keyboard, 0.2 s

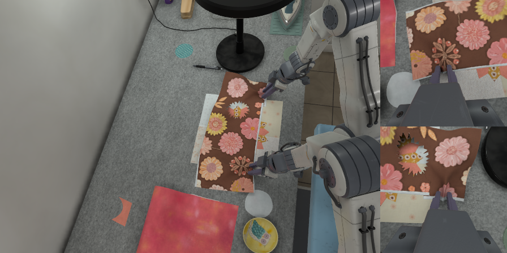R 146 968 583, -39 92 9, 25 1 97, 16. L 64 968 268, -46 88 13, 26 -1 97, 17. Camera 984, -15 89 42, 99 17 0

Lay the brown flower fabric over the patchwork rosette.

R> d1 w4 z19 L> a1 r1 s4 z19
